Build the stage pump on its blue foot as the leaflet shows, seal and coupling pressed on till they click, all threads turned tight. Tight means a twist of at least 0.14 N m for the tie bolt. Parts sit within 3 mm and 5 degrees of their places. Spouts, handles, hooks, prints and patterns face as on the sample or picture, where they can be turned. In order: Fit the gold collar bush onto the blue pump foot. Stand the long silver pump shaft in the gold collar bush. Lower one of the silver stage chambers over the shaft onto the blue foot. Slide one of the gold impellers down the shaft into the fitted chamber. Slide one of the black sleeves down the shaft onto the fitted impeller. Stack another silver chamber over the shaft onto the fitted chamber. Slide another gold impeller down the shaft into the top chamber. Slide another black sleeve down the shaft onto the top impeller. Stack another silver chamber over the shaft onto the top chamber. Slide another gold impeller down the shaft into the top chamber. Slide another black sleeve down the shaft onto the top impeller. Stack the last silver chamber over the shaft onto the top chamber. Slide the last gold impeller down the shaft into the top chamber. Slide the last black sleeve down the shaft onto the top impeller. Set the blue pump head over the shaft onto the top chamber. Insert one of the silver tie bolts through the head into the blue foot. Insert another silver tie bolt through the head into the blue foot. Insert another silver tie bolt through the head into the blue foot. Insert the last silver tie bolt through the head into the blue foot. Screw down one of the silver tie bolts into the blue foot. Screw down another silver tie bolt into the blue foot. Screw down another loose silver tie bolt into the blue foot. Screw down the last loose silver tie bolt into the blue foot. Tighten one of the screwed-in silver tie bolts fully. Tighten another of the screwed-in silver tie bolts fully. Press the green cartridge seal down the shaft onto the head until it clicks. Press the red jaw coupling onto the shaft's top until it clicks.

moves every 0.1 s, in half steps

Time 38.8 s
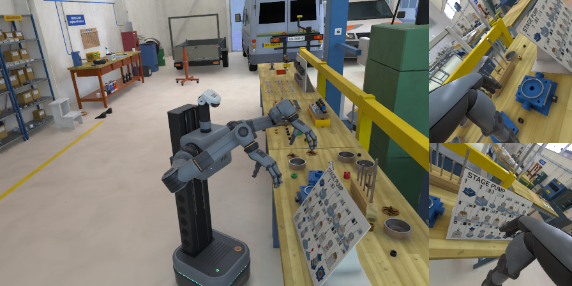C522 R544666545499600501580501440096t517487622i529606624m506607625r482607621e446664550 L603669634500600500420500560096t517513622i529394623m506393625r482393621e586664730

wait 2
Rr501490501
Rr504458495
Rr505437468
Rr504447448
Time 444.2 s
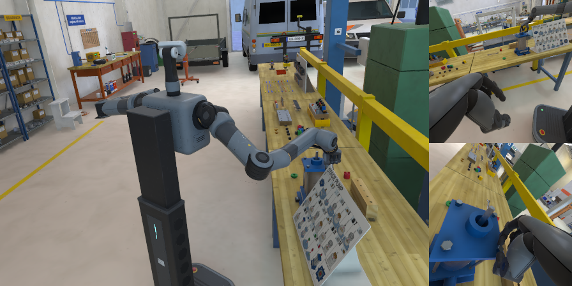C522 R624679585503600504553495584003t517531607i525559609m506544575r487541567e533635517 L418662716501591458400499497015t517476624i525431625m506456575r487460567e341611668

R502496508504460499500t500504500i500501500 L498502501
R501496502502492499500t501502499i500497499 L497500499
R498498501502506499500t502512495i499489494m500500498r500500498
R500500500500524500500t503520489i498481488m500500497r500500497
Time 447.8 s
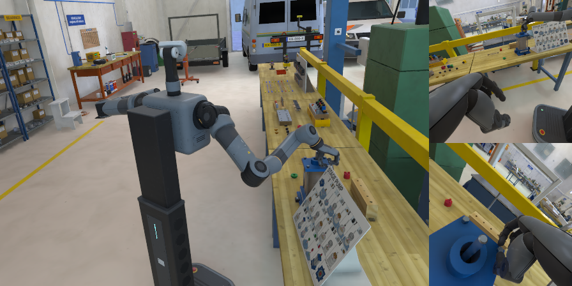C522 R623679585506600499600494504004t517530607i525558608m506544572r487541564e530647524 L418663716501591458400499497015t517476624i525431625m506456575r487460567e341611667

R501500497500412500500i500504500
R502500499500398500500t500499500i500505500m500500501r500500501
R504500501500398500500t500503501i500498501m500500503r500500503
R506500505502402499500t500504500 L500500500
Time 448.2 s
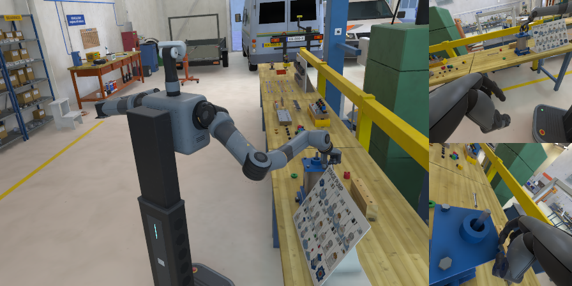C522 R623679585504600503572495569006t517529608i525561608m506544574r487541566e531634514 L418662715501591458400500497015t517476624i525431625m506456575r487460567e341611668

R507500508503410501500t500504500e544464513
R504496507502442499500t500504500i500501500e531488518
R501496504502480499500t500503500
R498498501502502499500t501504498i500495498m500500499r500500499
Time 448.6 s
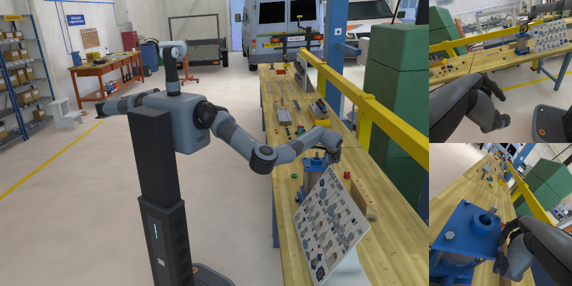C522 R624679586503600506545494589003t517532608i525560609m506544575r487541567e537629516 L418663715501591458400499497015t517476624i525431625m506456575r487460567e341611667

R498498501500512500500t502512494i499487493m500500497r500500497
R502500499498540501500t503519489i498480488
R502502499499570503500t503519489m500500497r500500497
R499500498502588499500t503520489i498482488m500500497r500500497e467536496
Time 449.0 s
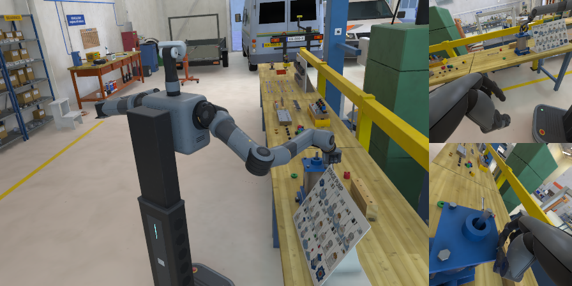C522 R624679585504600503573495568001t517533608i525556608m506544572r487541564e534629514 L418663716501591458400499497015t517476624i525431625m506456575r487460567e341611667

R499500498502596499500t503519489i499483488
R497502499502600499500t502509496i500492495m500500499r500500499
R497502499499600498500t500499500i500500499m500500502r500500502
R497500497499572498500t500498500i500501500 L503500501
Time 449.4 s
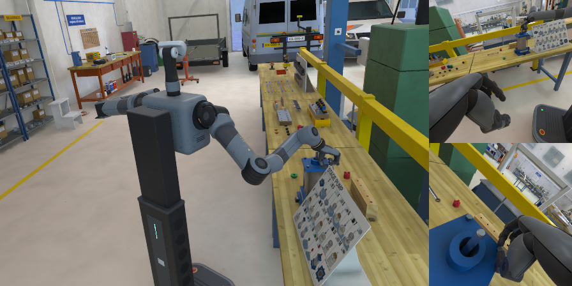C522 R623679585507600500600494504001t517533608i525557608m506544571r487541563e530642520 L418663716501591458400499497015t517476624i525431625m506456575r487460567e341611667

R495498497500534500500t500497500i500502500
R497498499500478500500t500497500i500503500
R499500498500428500500t500496500i500504500
R501500497500402500500i501505500m500500501r500500501
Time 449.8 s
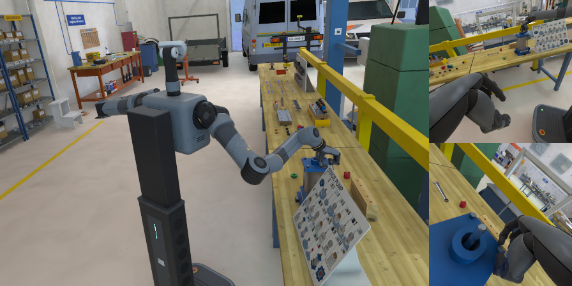C522 R623679585506600501595494530006t517529608i525560608m506544572r487541564e529641518 L418663716501591458400499497015t517476624i525431625m506456575r487460567e341611667

R504498499500398500500t501501500i500502501m500500503r500499503
R505500503500402500500t501505500i500496500
R507500508500406500500e541450504 L501502502
R507498508502422499500t500505500i499495500e540476519
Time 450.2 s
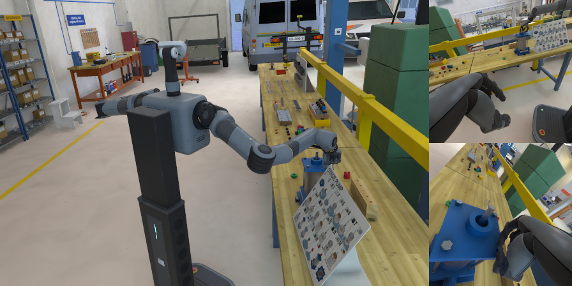C522 R624679585503600504554495584002t517532608i525558609m506544575r487540567e535627514 L418663716501591458400499497015t517476624i525431625m506456575r487460567e341611667

R502496506504460499500i500501500 L498500501
R501496502502492499500t501504498i500497498m500500499r500500499
R501498502502504499500t502513493i499489493m500500497r500500497
R501500502500520500500t503521487i498481487
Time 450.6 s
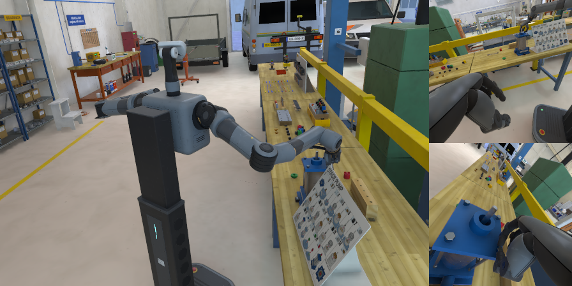C522 R624679586503600506547493588001t518533608i525557608m506544573r487540565e537626515 L418662715501591458400499497015t517476624i525431625m506456575r487460567e341611667

R502500499499550503500t503520488m500500497r500500497
R499500498501574502500t504522487i499482487m500500497r500500497e472514486
R499500498502588499500m500500497r500500497
R497500499501594497500t503517490i499485490
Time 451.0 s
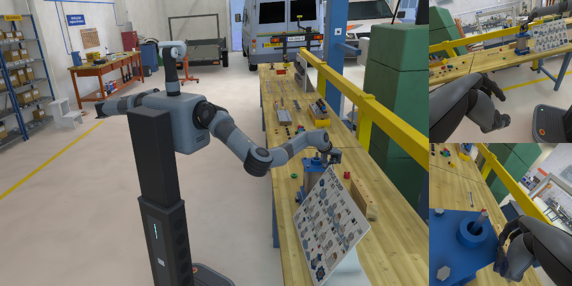C522 R624679585505600503587494549001t517533608i525557608m506544570r487540562e532630513 L418663716501591458400499497015t517476624i525431625m506456575r487460567e341611667

R497500499499596498500t501507497i500494497m500500501r500500501
R497500497500594500500t500499500i500500499m500500502r500500502 L503500501
R497498499500564500500t500498500i500501500
R496498499t500497500i500502500
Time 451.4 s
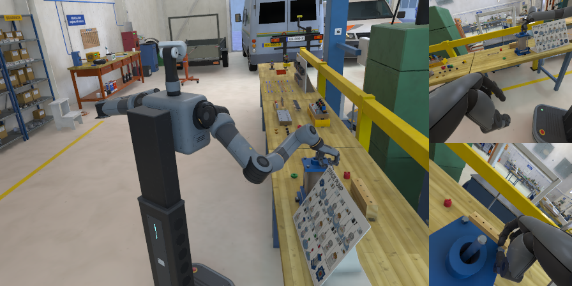C522 R623678585507600499600493497002t517532608i525557608m506544571r487540563e532641520 L418663716501591458400499497015t517476624i525431625m506456575r487460567e341611667

R497498499500468500500t500497500i500503500
R501502497498420501500t500495500i500506500m500500501r500500501
R503500497500400500500t500497500m500500502r500500502
R502500499500400500500t500503500i500500501m500500503r500500503
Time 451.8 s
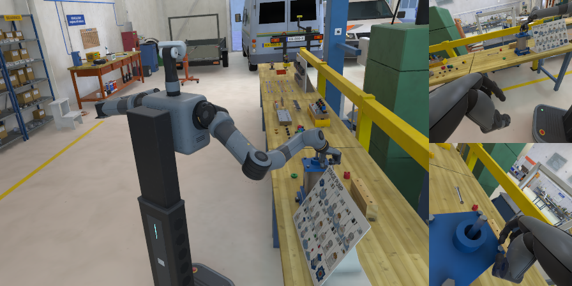C522 R623679584505600502587494550009t517528608i525563608m506544573r487540565e531633514 L418662715501591458400500497015t517476624i525431625m506456575r487460567e341611668

R503500503500406500500t500505500i499496501m500500503
R506500506500412500500e538456509
R507498508503426501500t500504500i499495500e536484522
R502496508504462501500i500501500 L498500501
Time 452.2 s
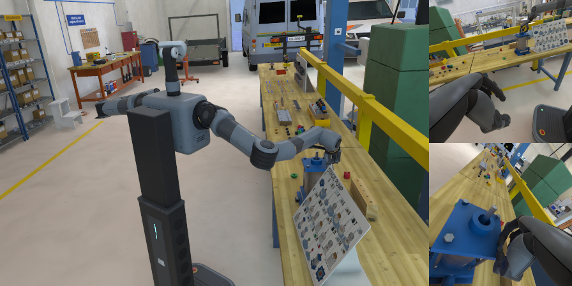C522 R624679586503600505545494589002t517532609i525558609m506544575r487540566e538623514 L418663716501591458400499497015t517476624i525431625m506456575r487460567e341611668

R501496502502492499500t501503498i500497498m500500499
R500498500500504500500t502511493i499490493m500500497r500501498
R501500502500520500500t503519488i499482488r500500497
R500502500500548500500m500500497
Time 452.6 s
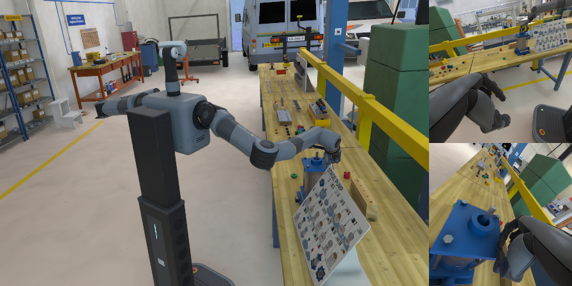C522 R624679585503600505554494584001t517533607i525556608m506544572r487540564e537623514 L418662716501591458400499497015t517476624i525431625m506456575r487460567e341611667

R497500499500572500500t504521488i499483488m500500497r500500497
R497500499500584500500i498482487m500500497r500500497e471538494
R497500499502588499500t503518490i499484489 L502500499
R497500499502594499500t501508496i499492496m500499500r500499500
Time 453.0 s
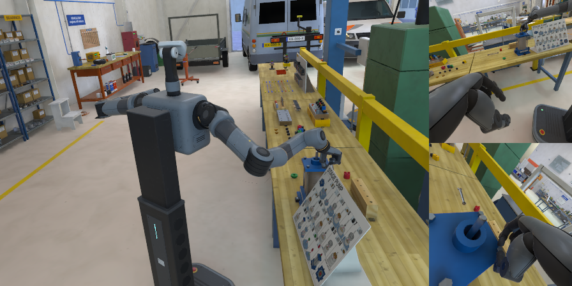C522 R624679585505600502593494537001t517533607i525557608m506544569r487540561e532629513 L418663716501591458400499497015t517476624i525431625m506456575r487460567e341611667

R497500499500598500500t500499500i500500499m500500502r500500502
R496498499499574498500t500498500i500501500
R496498499499536498500t500497500i500502500
Rt500497500i500503500
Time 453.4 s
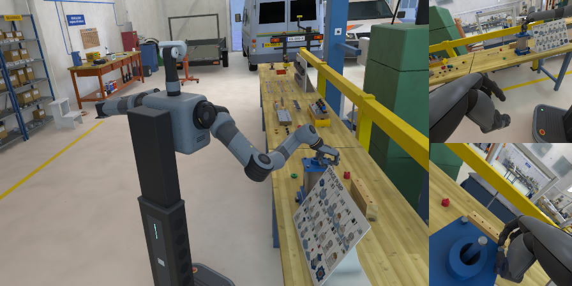C522 R623679585506600499600493495003t517531607i525558608m506544571r487540563e533639519 L418663716501591458400499497015t517476624i525431625m506456575r487460567e341611667

Rt500496500i500504500
Ri500505500m500500502r500500502
Ri500504501r500500503
Ri500503501m500500503
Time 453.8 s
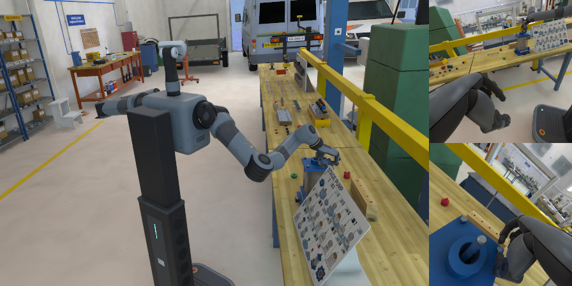C522 R623679584506600499600494495009t517528607i525563609m506544573r487540565e533639519 L418663716501591458400499497015t517476624i525431625m506456575r487460567e341611667

hold
R498498501500486500500r500500501
R500500500500446500500e488466468
R502500499500412500500
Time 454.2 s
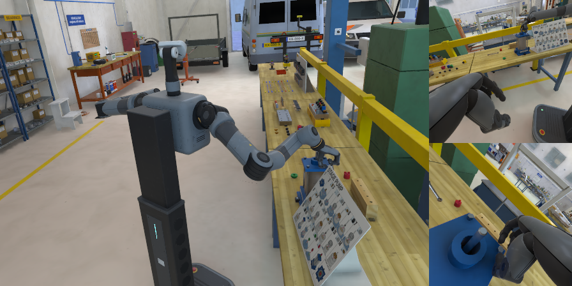C522 R623679585506600500598494521009t517528607i526564609m506544575r487540567e532636516 L418663716501591458400499497015t517476624i525431625m506456575r487460567e341611667

R504498499500404500500
R504500501502408499500t500502500i500498500
R506500505502412499500t500505500i499495500
R506500505500418500500e536464514
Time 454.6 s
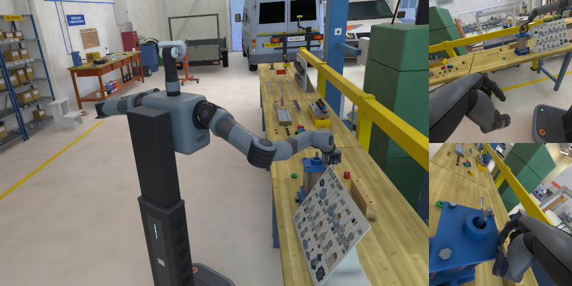C522 R624679585504600504563494577005t517531607i525561609m506544575r487540567e535621511 L418663716501591458400499497015t517476624i525431625m506456575r487460567e341611667

R504498505502434499500i499495500
R502498506i499495500
Rt500499499i500498499
R498498501500504500500t501506496i499494495m500500498r500500498
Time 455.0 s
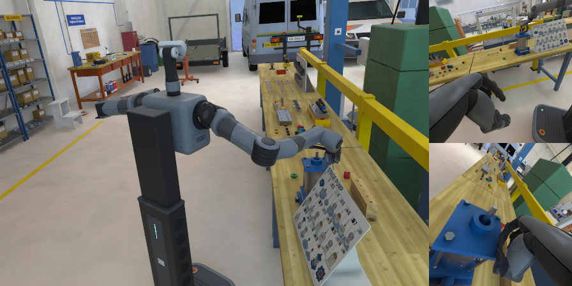C522 R624679586503600506545493589002t517531607i525556609m506544575r487540567e539621514 L418662715501591458400499497015t517476624i525431625m506456575r487460567e341611667

R500500500498520501500t502514493i499488491m500500497r500500497
R499502498498548501500e479510486
R499502496500572500500t503516493i499486492m500500497r500500497e468528485
R499500496502584499500t503517492i499485491m500500497r500500497
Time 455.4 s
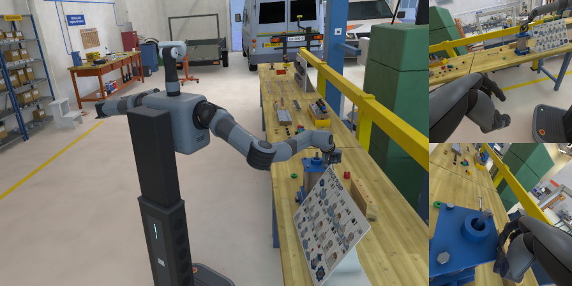C522 R624679585505600504576494565001t517533607i525556608m506544571r487540563e535623512 L418663716501591458400499497015t517476624i525431625m506456575r487460567e341611667

R497500497500588500500t503516493i499486492
R497502497500592500500t501507497i500493496m500499500r500500501 L502500499
R497502497500596500500t500499499i500500499m500500502
R496500499501574497500t500498499i500501499
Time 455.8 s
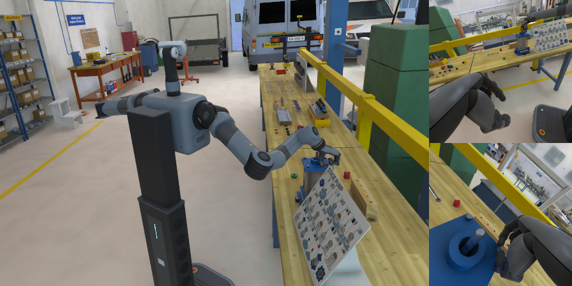C522 R623679585506600500600494504001t517533607i525557608m506544571r487540563e533635516 L418663716501591458400499497015t517476624i525431625m506456575r487460567e341611667

R496500499499534498500t500497499i500502499
R497500499500478500500t500496500i500503499
R499500498500428500500t500495501i501504500
R501498497500404500500t500498501i501505501m500500501r500500501
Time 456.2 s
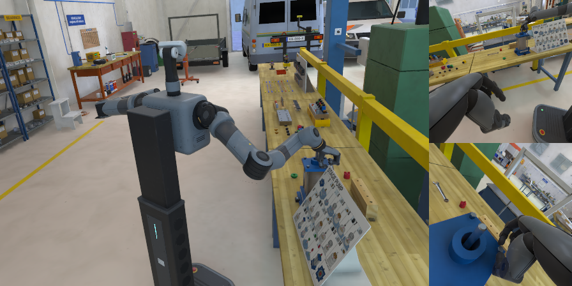C522 R623679585506600501595494530007t517528607i525560608m506544571r487540563e532634515 L418663716501591458400499497015t517476624i525431625m506456575r487460567e341611667

R502498499500404500500t500499501i500504501m500500502r500500502
R505500503500410500500t500504501i500496501m500500503r500500503 L500500500
R506500506500416500500t500504501i500496501m500500503e533450506
R506498506502420499500t500504500i500496500e537488524
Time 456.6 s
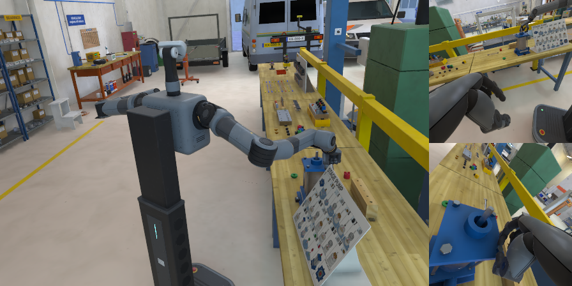C522 R624679585503600504558495581004t517531608i525559609m506544575r487540566e536620512 L418663716501591458400499497015t517476624i525431625m506456575r487460567e341611667

R504498505502448499500t500504500i500496500r500500501e526504521
R501496504502482499500t500500499
R500498500502502499500t501503498i500496498m500500499r500500499
R500500500500510500500t501511494i499490493m500500497r500500497 L498500501
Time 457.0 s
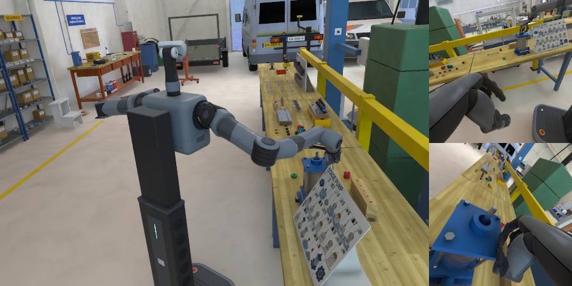C522 R624679586503600506546493588001t518532607i525556609m506544575r487540566e539621514 L418663715501591458400499497015t517476624i525431625m506456575r487460567e341611667

R500502500498532501500t501510495i499492494e486502490
R499500498499562503500t501511495i499490494m500500497r500500497e472516484
R499500496500580500500t502512495m500500497r500500497e467538489
R497500497502586499500t502513495i499489494m500500497r500500497
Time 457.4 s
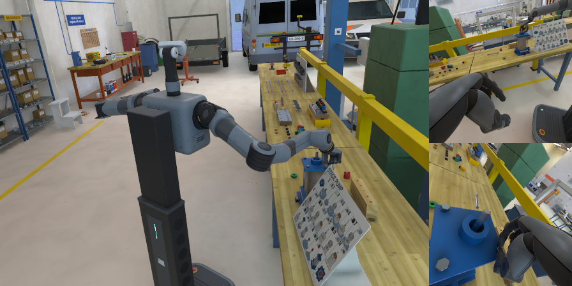C522 R624679585505600503581495559001t517533607i525556608m506544571r487540562e534624512 L418663716501591458400499497015t517476624i525431625m506456575r487460567e341611667

R497500497501590497500t501508497i499492496m500500499r500500499
R497500497499596498500t501502499i500498499m500500501r500500501 L502500499
R497500497499588498500t500499499i500500499m500500502r500500502
R496498499502554499500t500497499i500501499
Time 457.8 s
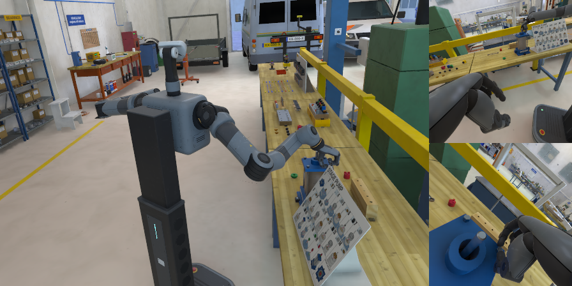C522 R623679585507600499600493500001t517533607i525557609m506544571r487540563e533637518 L418663716501591458400499497015t517476624i525431625m506456575r487460567e341611667

R496498499500508500500t500497500i500502500
R497500499500452500500t500496500i500503500
R501500497500412500500t500496501i500507500m500500501r500500501
R503498497500402500500t501498500m500500502r500500502
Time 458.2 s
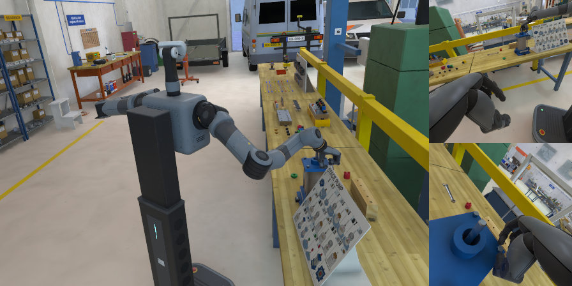C522 R623679584506600502592494538008t517528607i525562609m506544572r487540564e531633514 L418663715501591458400499497015t517476624i525431625m506456575r487460567e341611667

R504500501500406500500t501502500i500501500m500500503r500500503
R504500507502412499500t500505500i500501500r500500503 L501500502
R506500506502418499500
R504498507502432499500t500504500
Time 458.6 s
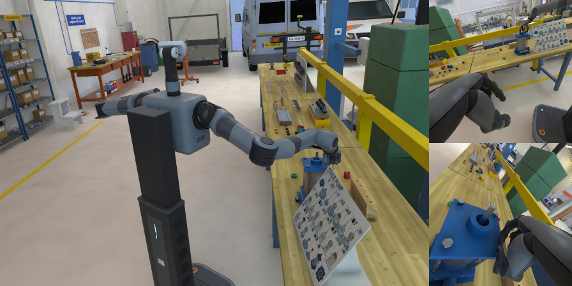C522 R624679585503600505552494585005t517532607i525564609m506544575r487540567e537620512 L418663716501591458400499497015t517476624i525431625m506456575r487460567e341611667

hold
R501496502502494499500t501499500i500498500
R500498500500506500500t501506497i499492497m500500498r500500498
R500500500500520500500t502515492i499485492m500500497r500500497
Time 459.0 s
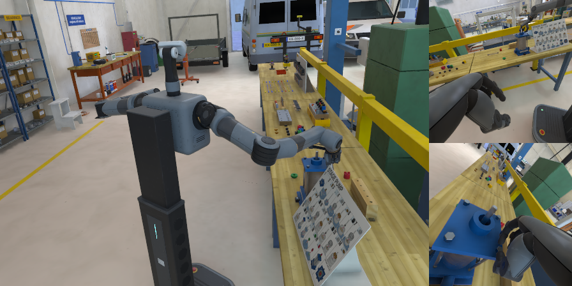C522 R624679585503600506548494588002t517533607i525559607m506544574r487540566e539620514 L418662715501591458400499497015t517476624i525431625m506456575r487460567e341611667

R500500500500548500500t503519489i499483489e477514486
R500500500500572500500t503518490i499487492m500500497r500500497e467536487
R500498500500584500500t504521489i499484491m500500497r500500497
R500498500500588500500t503519490i499485491
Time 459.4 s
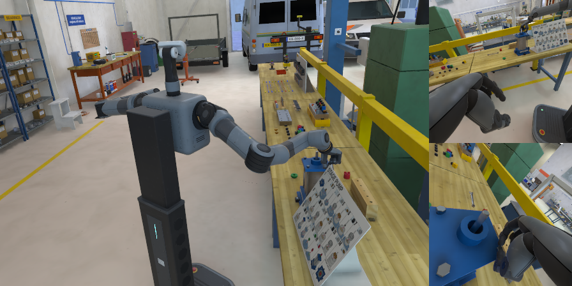C522 R624679585505600503585495552000t518534607i525558607m506544570r487540562e533625512 L418662715501591458400499497015t517476624i525431625m506456575r487460567e341611667

R500500500501594497500t501508496i499493496m500499500r500500501
R498500501501596497500t500499499i500500499m500500502
R498498501499572498500t500498499i500501499
R498498501500534500500t500497500i500502499
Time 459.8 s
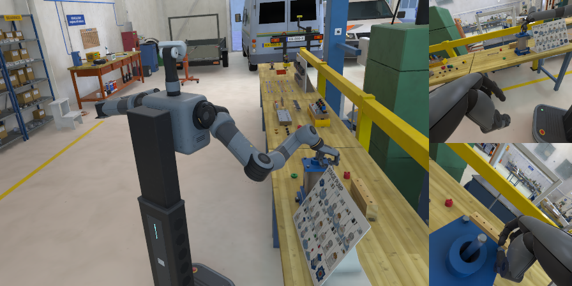C522 R623679585507600499600493498002t517533607i525558606m506544571r487540563e533638518 L418663716501591458400499497015t517476624i525431625m506456575r487460567e341611667

R497498497500480500500t500497501i500503500
R499500496500428500500t500497500i500504501m500500501r500500501
R501500497500404500500t500497500i500504501m500500502r500500502
R504498499500404500500t500498500i500503502m500500503r500500503
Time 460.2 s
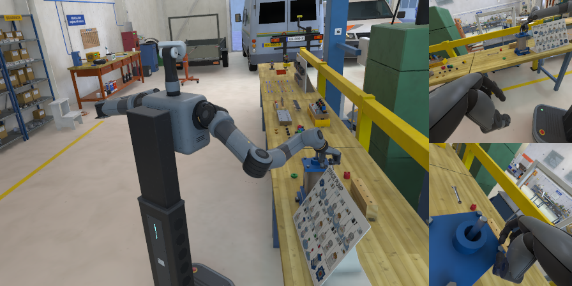C522 R623679584505600502589494546007t517529607i525563607m506544573r487540565e531631513 L418662715501591458400500497015t517476624i525431625m506456575r487460567e341611667

R504500501500410500500t500505501i500497502m500500503 L503500501
R506500505500416500500t500504501i500497502
R506500506502422499500t500504500i499496500e536484522
R504498507502448499500t500503500i499495500e524508522 L498500501
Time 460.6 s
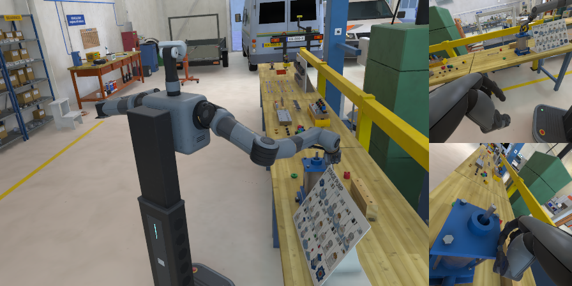C522 R624679585503600505548494588003t517532608i525560609m506544575r487540567e538620513 L418663716501591458400499497015t517476624i525431625m506456575r487460567e341611667

Rt500499499i500499499e509504510
R500498500500502500500t501506496i499493496m500500498r500500499
R500500500500510500500t502514492i499488492m500500497r500500497
R500500500501532502500t502511495i500491495e484506488
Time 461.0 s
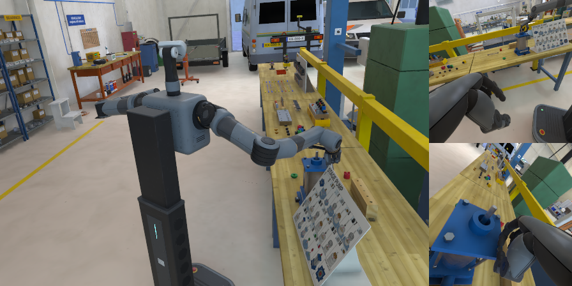C522 R624679585503600506550494587001t517533607i525557608m506544573r487540565e538620514 L418663716501591458400499497015t517476624i525431625m506456575r487460567e341611667

R499500498501562502500t502512495i499489494m500500497r500500497e470522484
R497500499500580500500t502513494m500500497r500500497
R497500499499586498500t502514494i499488493m500500497r500500497e471556503
R497500499499590498500t501509496i499491495m500500499r500500499
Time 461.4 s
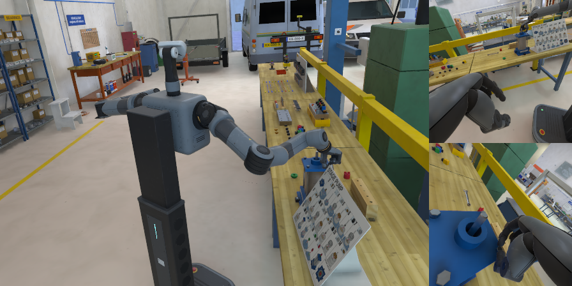C522 R624679585505600502589494545000t517534607i525557609m506544569r487540561e533627512 L418663716501591458400499497015t517476624i525431625m506456575r487460567e341611667

R497502499500596500500t501502499i500498499m500500501r500500501
R497500499502588499500t500499500i500501500m500500502r500500502
R496498499499554498500t500498500i500502500 L502500499
R496498499499522498500t500497500i500503500
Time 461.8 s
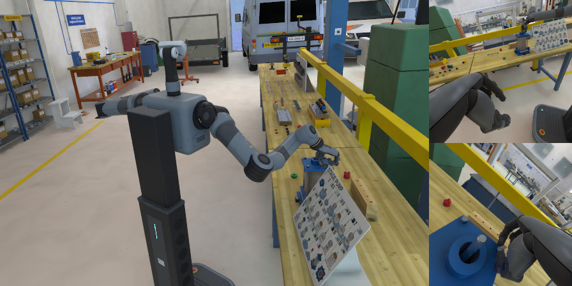C522 R623679585507600499600493497002t517533607i525558609m506544571r487540563e533639519 L418663716501591458400499497015t517476624i525431625m506456575r487460567e341611667

Rt500496500i500503500
Rt500496500i500505500m500500502r500500502
Ri500505500m500500503r500500503
hold
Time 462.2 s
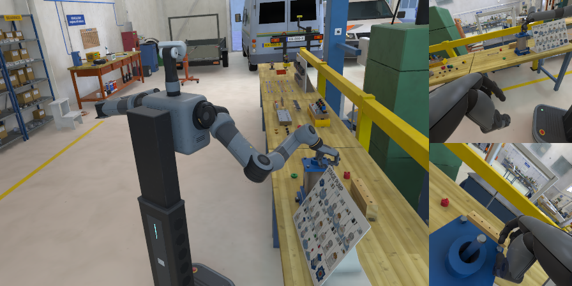C522 R623679584507600499600493495009t517529607i525564609m506544573r487540565e533639519 L418663715501591458400499497015t517476624i525431625m506456575r487460567e341611667

Rm500500502r500500502
R501500502
R501500502500468500500
R502500499498424501500e487450458
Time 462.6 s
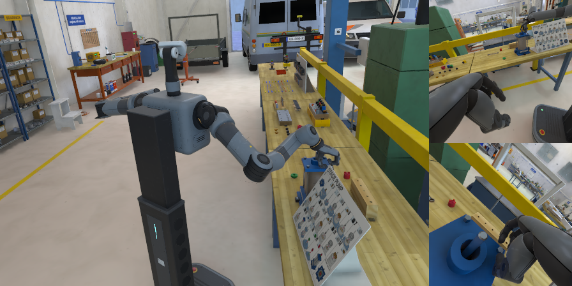C522 R623679585506600500599494512009t517528607i526565609m506544575r487540566e532638518 L418663716501591458400499497015t517476624i525431625m506456575r487460567e341611667

R501500497500404500500
R504498499503404501500
R504500501501410502500t501505500i500495500 L500500500
R506500505500416500500e533448504
